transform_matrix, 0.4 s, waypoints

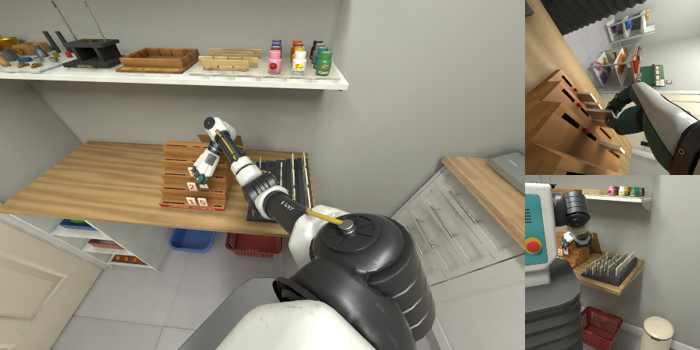R 585 -228 142, 44 37 -82, -64 77 0, 1, tips 15 39 124, 23 55 125, 6 56 125, -10 42 56, -22 42 51. Base. Head -45 46. Camera 52 -60 686, 49 -49 -72, -70 -71 0
matrix: -0.631 -0.635 0.445 0.585 -0.518 0.772 0.367 -0.228 -0.577 0.001 -0.817 0.142; gripper: 0.001; thumb: 0.015 0.039 0.124; index: 0.023 0.055 0.125; middle: 0.006 0.056 0.125; ring: -0.010 0.042 0.056; little: -0.022 0.042 0.051
base: 0.000 0.000 0.000
head: -0.781 0.798

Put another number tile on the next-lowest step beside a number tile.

matrix: -0.625 -0.644 0.442 0.585 -0.528 0.765 0.368 -0.227 -0.575 -0.003 -0.818 0.132; gripper: 0.000; thumb: 0.016 0.051 0.120; index: 0.022 0.048 0.123; middle: 0.006 0.050 0.122; little: -0.021 0.042 0.051
head: -0.779 0.798
